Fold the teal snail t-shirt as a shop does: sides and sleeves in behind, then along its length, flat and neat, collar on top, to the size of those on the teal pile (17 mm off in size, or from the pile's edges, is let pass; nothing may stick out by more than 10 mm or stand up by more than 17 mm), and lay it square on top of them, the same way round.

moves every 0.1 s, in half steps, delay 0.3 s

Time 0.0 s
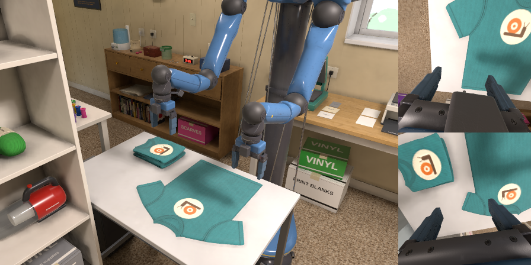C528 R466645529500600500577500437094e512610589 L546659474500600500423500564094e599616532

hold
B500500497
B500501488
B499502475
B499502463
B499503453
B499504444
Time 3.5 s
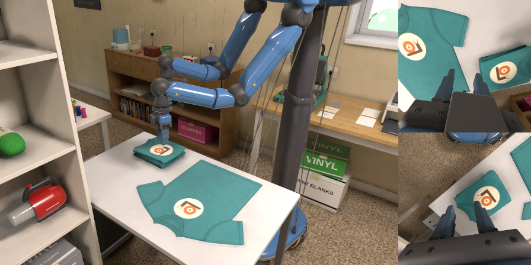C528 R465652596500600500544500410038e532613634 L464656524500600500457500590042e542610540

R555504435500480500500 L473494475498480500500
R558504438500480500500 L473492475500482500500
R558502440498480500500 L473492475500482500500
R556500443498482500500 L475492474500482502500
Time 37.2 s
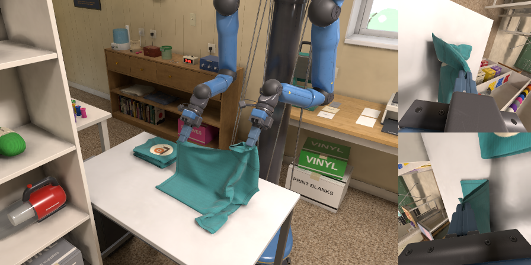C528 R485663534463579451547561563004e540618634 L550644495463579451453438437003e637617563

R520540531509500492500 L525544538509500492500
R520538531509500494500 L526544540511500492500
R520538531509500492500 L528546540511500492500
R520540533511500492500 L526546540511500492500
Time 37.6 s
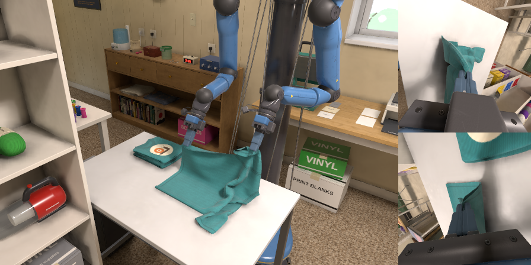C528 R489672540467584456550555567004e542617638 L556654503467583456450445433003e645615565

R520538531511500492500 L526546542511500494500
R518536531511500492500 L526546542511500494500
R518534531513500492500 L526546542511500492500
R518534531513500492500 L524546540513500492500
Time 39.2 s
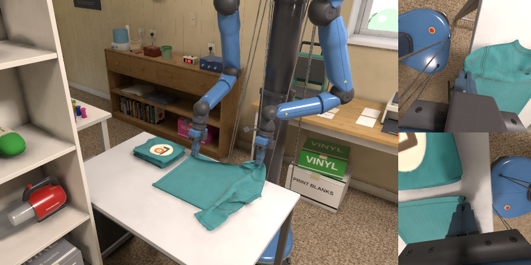C528 R498698566488598483559521578004e546616640 L570691536487598483441479422003e655612555

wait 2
L500498500
R500498498 L497490496
R498496498502500500500 L492482491502500500500
R495494497 L490478488
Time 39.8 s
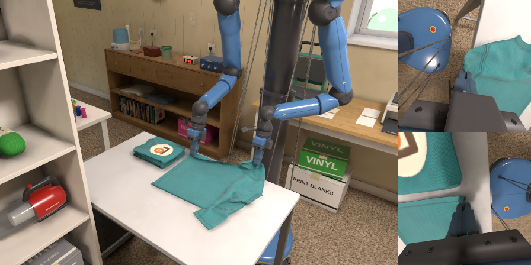C528 R497699567488598483559521578004e547616640 L569692537488598483441479422003e653613553

R495494495502498498500 L487476486502498498500
R495494495504498497500 L487476484502498498500
R495494495504500497500 L486476482504500497500
R495494495504500497500 L484476481504500497500
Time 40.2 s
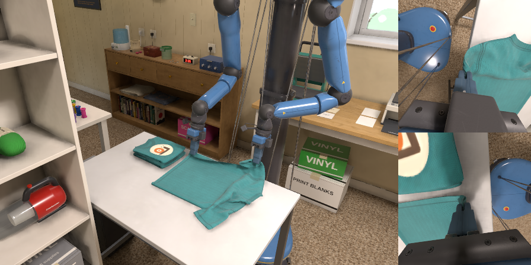C528 R497698567488598484559520578004e547616639 L568689536488598484441480422003e652613555

R495494495506498497500 L482476479506498497500
R493494493507498495500 L481476475507498495500
R492494491507500495500 L478476472507500495500
R492494491509500494500 L478480472507500493500
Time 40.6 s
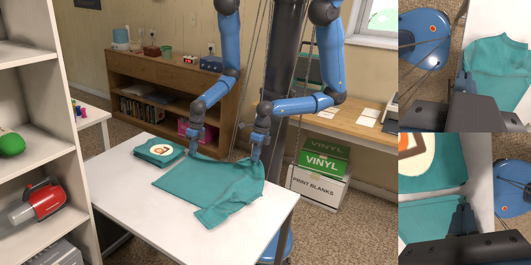C528 R495697566490598486558517579004e546617637 L564683532490598486442483421003e648614557

R492496489509500494500 L478486470509500492500
R492498491509498492500 L476494468509500494500
R492498491509498492500 L475498466507498495500
R492500491509500494500 L473502466507498495500
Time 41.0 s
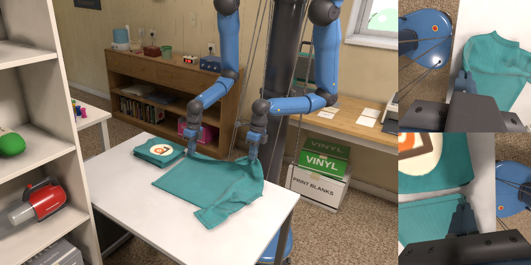C528 R494695564494599492558511580004e543619632 L560678526494599491442489420003e639617558

R492500491509500494500 L473504466509500494500
R492500491507500495500 L475504464507500495500
R492500491507500495500 L475506466507498495500
R492502491507498495500 L476510468507498495500
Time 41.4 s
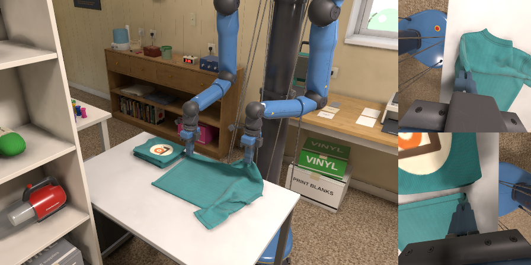C528 R492695562499600498558502581004e539620626 L554678519498600498442497419003e627620555

R492504491507498497500 L476514468505500495500
R493504493507500497500 L476518470505500495500
R493506493505500495500 L478520470505500495500
R493508493505500495500 L478522472506500497500
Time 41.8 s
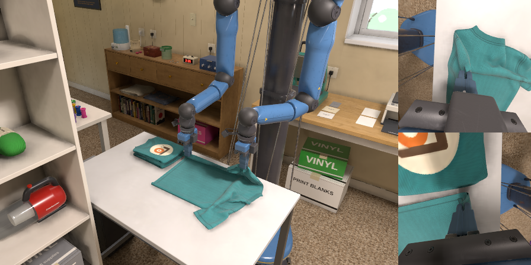C528 R490695560503600504558495582004e535620621 L549679511503600504443505418003e616620550

R492506491506500497500 L481524475506500497500
R495506493506500497500 L484524479504500497500
R495508493504500497500 L484522481504500497500
R495508495504500497500 L486524480504500497500
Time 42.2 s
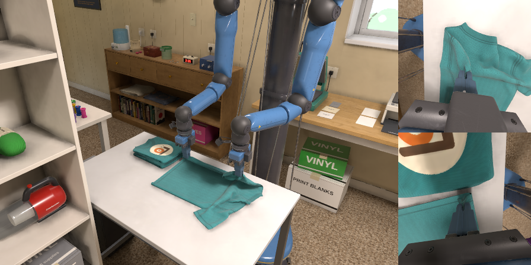C528 R489697558506599508557490581004e531620616 L543684504506599508443510419003e606620543

R495508495 L488524482504500499500
R495510495504500497500 L489524486
R495508495 L489524486502500498500
R497506494 L492524487
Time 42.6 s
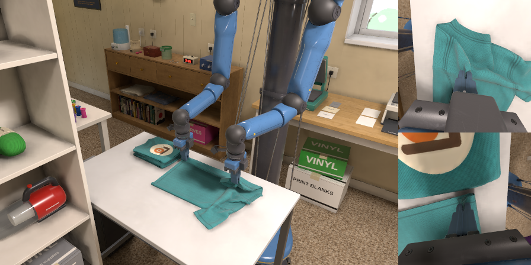C528 R487699557508599512557486581004e528620612 L540690500509599512443515419003e599618538

R497508496502500500500 L492520489502500500500
hold
L500502498
hold
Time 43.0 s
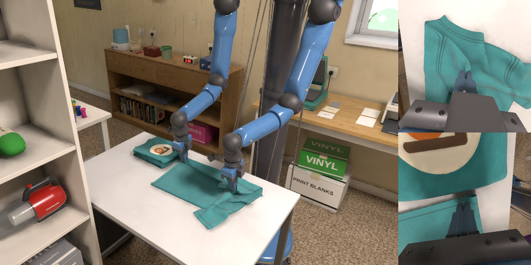C528 R486701555510599513557484581004e526620609 L537695496510599513443517419003e594616534

hold
hold
hold
hold
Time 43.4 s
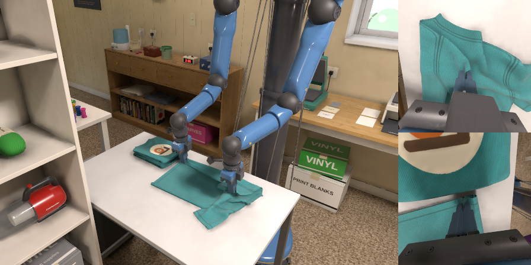C528 R486701555510599514557483581004e526620609 L537697496510599514443517420003e593616533

R500500498500500500510 L498500500500500500515
R499500496500500500523 L498500498500500500527
R497500494 L497500494498500500500
R495502493496500501534 L494500491496500503539
R492502489494500503500 L492500489494500503500
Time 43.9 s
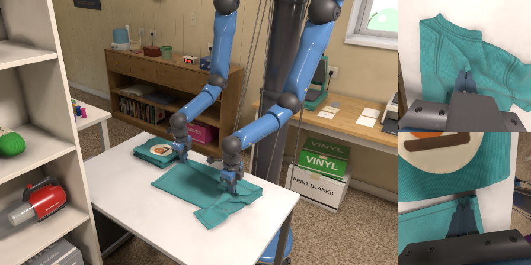C528 R486701555510599514557483581004e526620608 L537697496510599514443517419003e593616533

R492500489493500505525 L492500489493500503526
R494498491493500505500 L494498491493500505500
R497496493493500505500 L497496493493500505500
R497492494493500505500 L497494494493500505500
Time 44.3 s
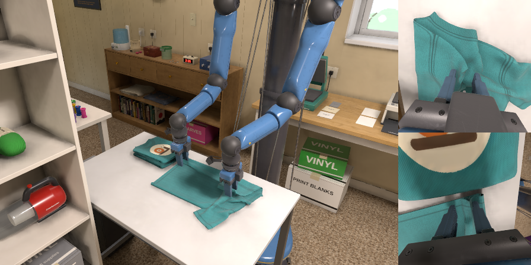C528 R484702553508599511557486581041e525620608 L535697493508599511443514419043e592615532

R497486496493500505500 L497490496493500505500
R498476498493500505500 L497482496493500505500
R498464498493500505500 L500472498493500505500
R500454498493500503500 L500464500494500503500
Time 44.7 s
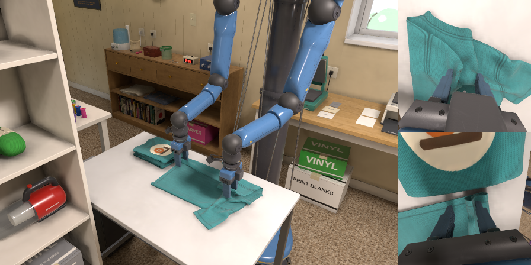C528 R483700551504600506558493582044e526620610 L534696492504600506443507418048e594616534

R500454498496500503494 L502464500496500503512
R491468485 L511480496
R482486471 L520498488
R475492456 L527506483500500500500
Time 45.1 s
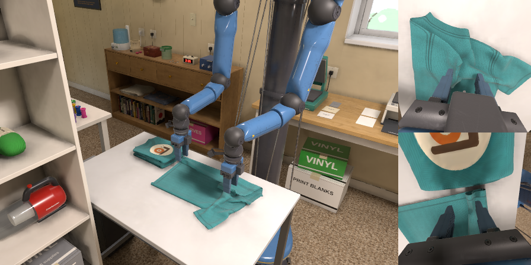C528 R483692551500600500558500582044e530620614 L534689491501600501442501418048e598617537

R472494448 L533508480
R470492447 L537508479
R472490448498500500500 L535506479
R475490454 L532506484
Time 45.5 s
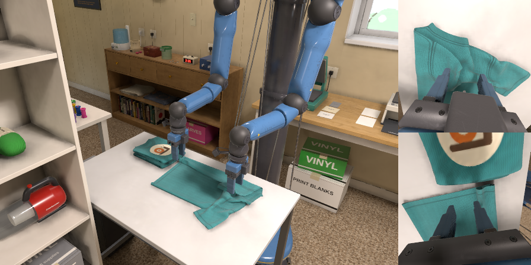C528 R479688544500600501558499582038e526620609 L539689489500600500442500418060e601618538

R481494463 L526504489
R490496479 L515502493
R497498494
hold
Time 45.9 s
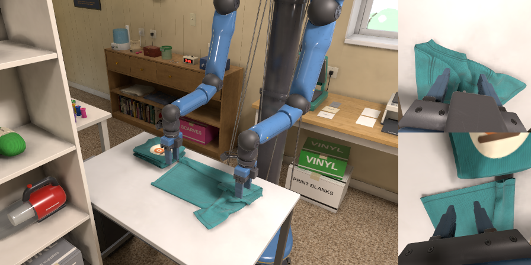C528 R473687533500600500558500582038e519618599 L546690485500600500443500418060e604619538

hold
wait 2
L500508500500498500503
L502516498
L502522498500496500500
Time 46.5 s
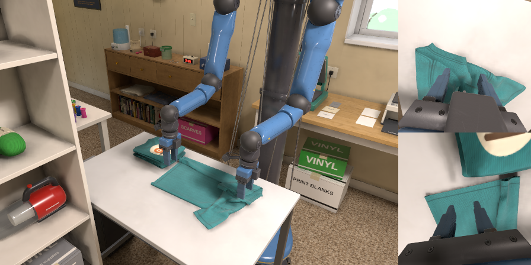C528 R472687531500600500558500582038e517617596 L548690484500600500442500418060e604619539

L502526498500494500500
L502528498500494500500
L502528498498496500500
L502528498498496500500
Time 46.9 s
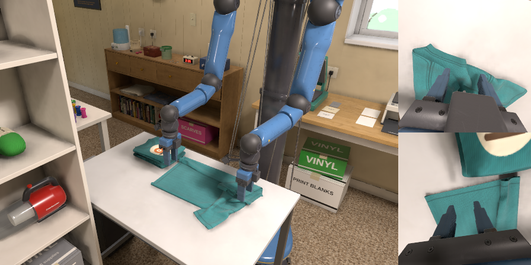C528 R472687531500600500558500582038e517617596 L548694484500600500444500417063e604619538

L502526498500496500500
L500522498500496500500
L500518498500496500500
L500510498500498500497
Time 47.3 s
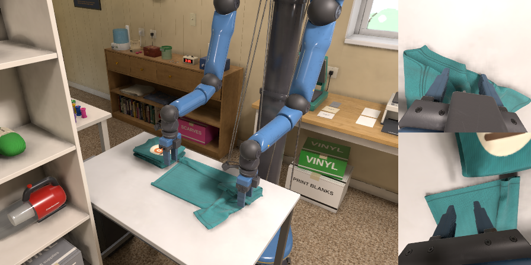C528 R472687531500600500558500582038e517617596 L548700483500600500447500415063e603618537

L502502500500500500509
hold
hold
hold
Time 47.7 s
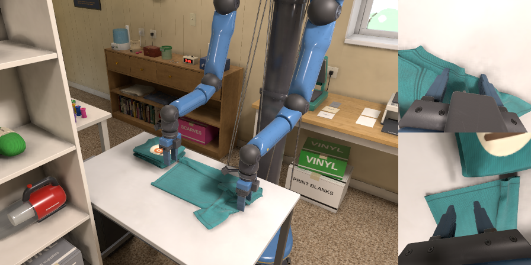C528 R472687531500600500558500582038e517617596 L548704482500600500449500414063e601618535

hold
hold
hold
L504504497500500500510
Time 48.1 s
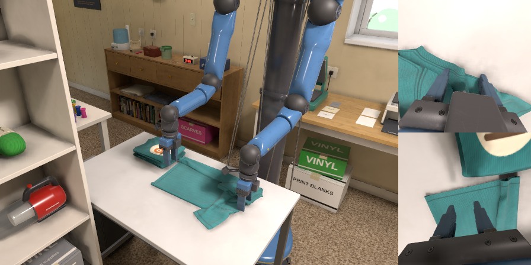C528 R472687531500600500558500582038e517617596 L548704482500600500449500414062e601618535

L509504492500500500516
L511502492
L511502492500500500505
L510504490
L510504490500500498506
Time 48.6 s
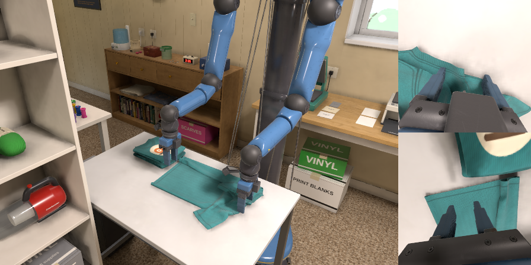C528 R472687531500600500558500582038e517617596 L549704481500600500449500414078e602618535

L511502492
L511502492500500500505
L510504490
L510504490
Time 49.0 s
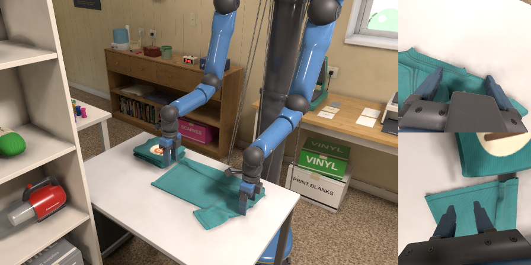C528 R472687531500600500558500582038e517617596 L550704479500600500450500414088e602618534

L512502490
L510502490
L507504495
hold
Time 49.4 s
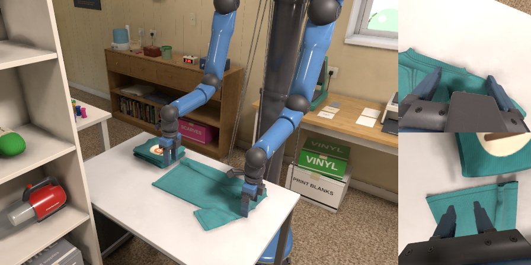C528 R472687531500600500558500582038e517617596 L552704477499600500450500414093e602618534

hold
R505502505500500500497 L507502497
R510502510500500500497 L513502493
R515502514 L515504491
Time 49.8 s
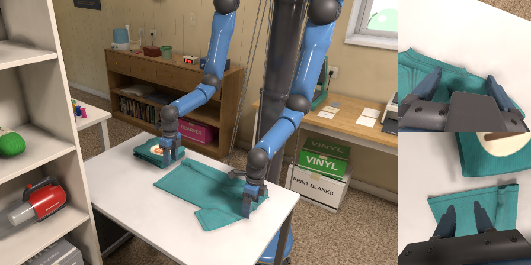C528 R472687531500600500558500582038e517617596 L553704476499600500450500414093e602618533

R517502515 L515502491
R520504519 L511498494
R520504521 L506490499
R522506522 L500474502
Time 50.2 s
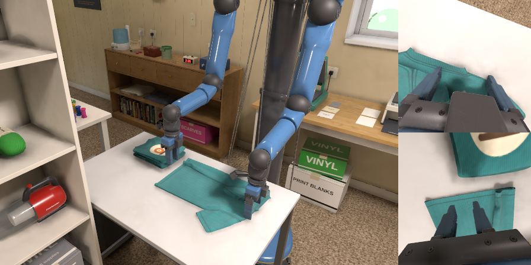C528 R474687534500600500558500582035e519618599 L555704475499600500450500414093e603618533

R522506522 L497462505500500498460
R523506524 L492466512500502498460
R523504524 L487476519500504500460
R522504522 L482478524500506500500
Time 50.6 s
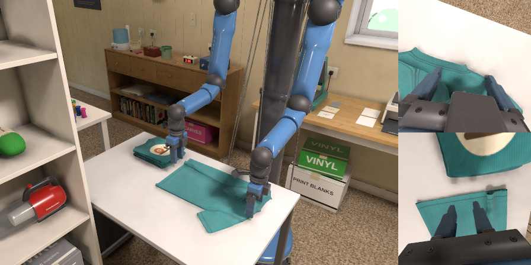C528 R479688538500600500558500582035e523619604 L556700474500600500450500414093e604618534

R522506520 L477476527500506500460
R520504519 L475476527500506500472
R517504517 L477476527500506500500
R515502515 L480476524500506500500
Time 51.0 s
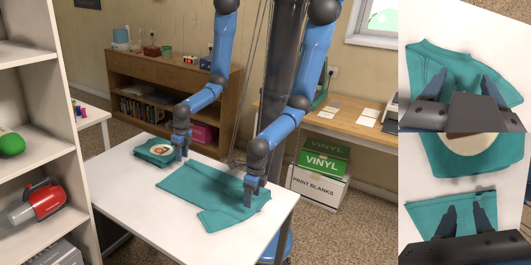C528 R484689543500600500558500582035e527620609 L553694479500600500447500415065e605619537

R513502514 L483482519502506500500
L490490512
hold
hold
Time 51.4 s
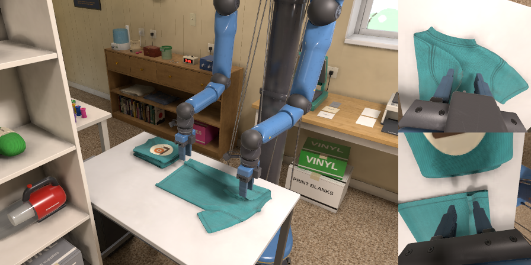C528 R488690547500600500558500582035e530620614 L548689484500600499443500418045e605619539

hold
R502510502500500500495 L500510500500500502495
R502520502 L498522500
R502526502 L498532502
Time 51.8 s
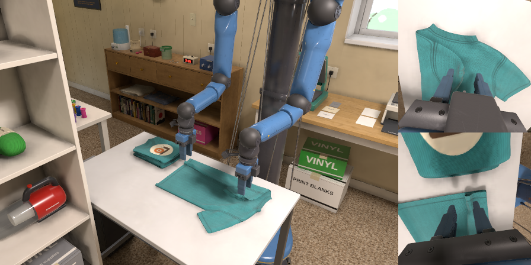C528 R488690547500600500558500582035e530620615 L547688485501600500442501418045e605619539

R502530502 L498536502
R502532502 L498536500
R500530500 L498536500
R500526500 L498532502
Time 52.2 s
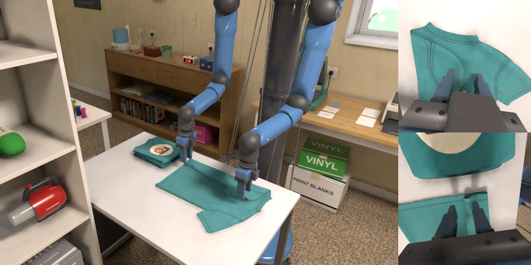C528 R489695548500600500558500582030e530620614 L547694486500600501442500418040e604619539

R502520502500500500493 L500526502498500500490
R503510504 L503514504
R503502506500500500492 L505504507500500500490
R505500507 L506498509
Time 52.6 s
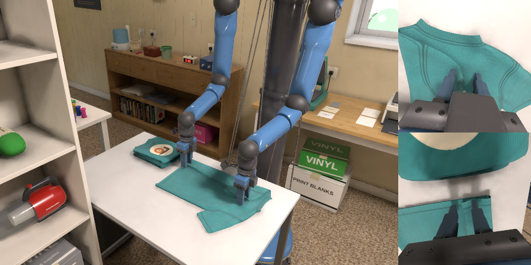C528 R489701548500600500558500582024e530620613 L546701486500600500442500418033e603618537

R505500507500500500494 L506498509500500500490
R505500507 L508500509
R503500506500500500495 L506500509500500500495
R503500506 L505500507500500500495
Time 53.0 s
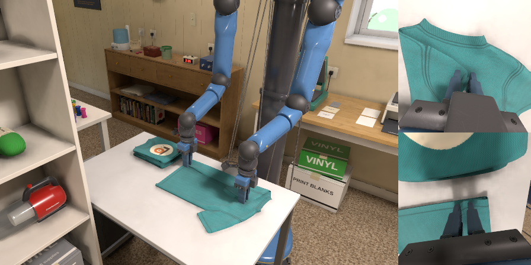C528 R490702549500600500558500582009e530620614 L547702487500600500442500418013e603619538

R505500505 L505500507
L505500505
R500500502
R500500502500500500490 L500500500500500500490
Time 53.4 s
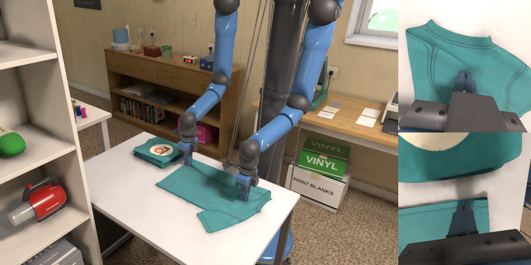C528 R491702550500600500558500582003e531620615 L549702489500600500442500419004e605619540

R500500500
hold
hold
hold
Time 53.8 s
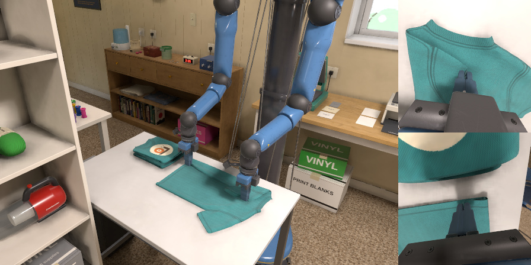C528 R491702551500600500558500582002e531620616 L549702489500600500442500419004e606619541

hold
R497498496496500503510 L500496500493500503500
R495496493493500505528 L500494502485500509500
R492496489493500505500 L503492504482500514500
R489496486493500503538 L502492502479500516500
R487498486 L502490502477500517500
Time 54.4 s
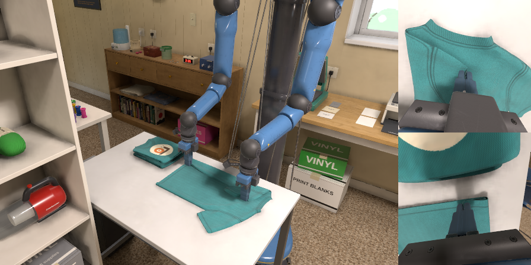C528 R491702550499600499558501582002e531620616 L549702489499600498442498419004e607619542

R490498488 L500488502475500517500
R490494488 L500488502473500519500
R492490491 L503486504471500520500
R495478493504500499500 L503486504471500520500
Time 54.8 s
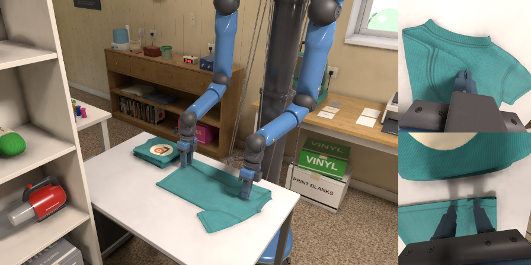C528 R488702547497600494558507582041e531620616 L550700490488598482443479420004e615620549

R492466491506500497500 L503486504473500519500
R487458484507500495500 L503486504475500517500
R483456477507500495500 L500486502477500517500
R481460473 L500490502480500514500
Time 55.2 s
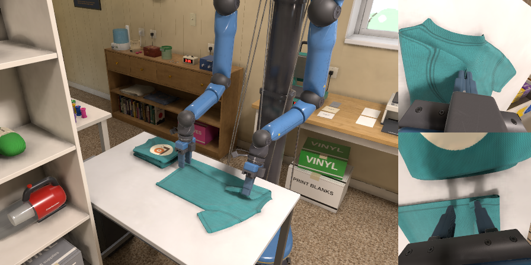C528 R487699545497600495558506582040e530620614 L550697490474589463448454427004e626620557

R483468475502500500500 L501492504486500511500
R491482483 L500494502491500508500
R497494494
hold
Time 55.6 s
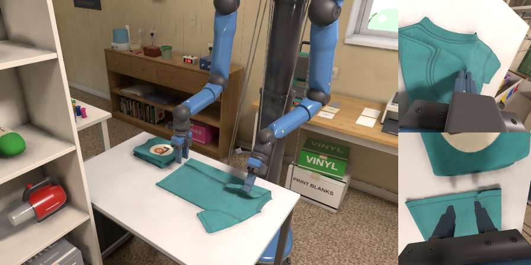C528 R483690541500600499558500582040e526620608 L550694491464577448455437437004e634618561

hold
hold
hold
L499506496500500500510
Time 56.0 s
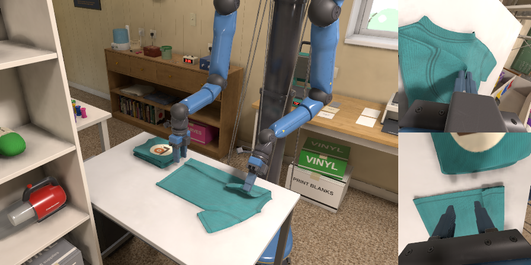C528 R482687539500600500558500582040e525619606 L550694491461574445457433439004e635618562

L497510494500500500526
L497508494
hold
hold
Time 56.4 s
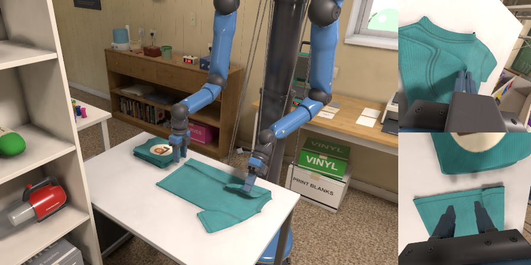C528 R482687539500600500558500582040e525619606 L550695491461574445457433439004e635618562

hold
hold
L500498500500500500512
L498496498
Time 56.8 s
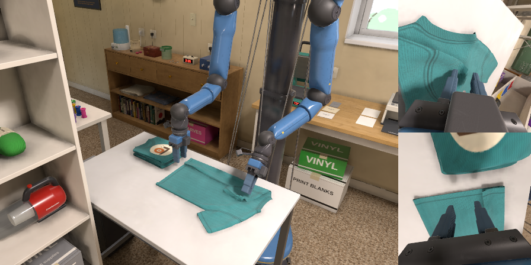C528 R482687539500600500558500582040e525619606 L550695490461574445457433439030e634618561

L498496498
L500492500
L503486504
L505476505505500495500
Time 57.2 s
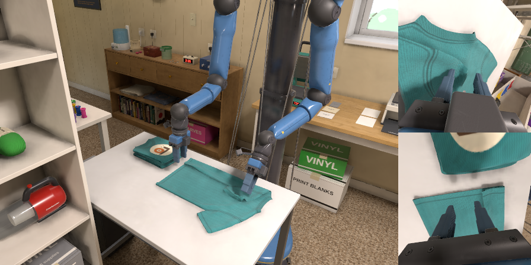C528 R482687539500600500558500582040e525619606 L549695490461574445457433439042e634618561

L505466505512500490500
L502460500520500486500
L495458495525500483500
L488460488527500481500
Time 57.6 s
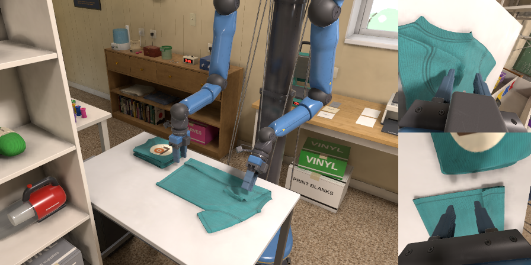C528 R482687539500600500558500582040e525619606 L550691491463577448456436437042e635618562

R500500500 L485466483523500483500
L490478488514500489500
hold
hold
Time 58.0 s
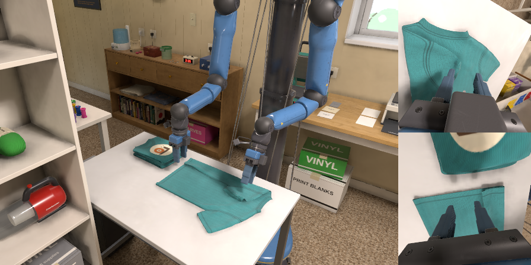C528 R482687539500600500558500582040e525619606 L549682489474589463449454427042e629619559

hold
hold
R494492491500500500492 L488496488504500499490
R486484482 L475490474507500497500
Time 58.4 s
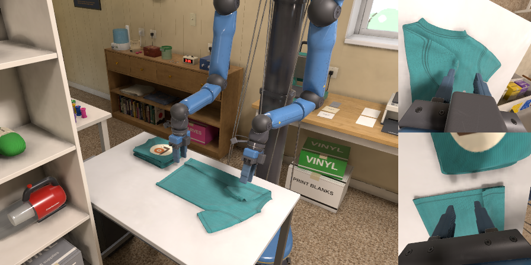C528 R482687539500600500558500582040e525619606 L548680488477591467447459426042e625620557

R481480475 L465486464509500494500
R480478471 L460484461511502492500
R480472467500502500500 L457480457513502492500
R478470468 L455478456513500492500
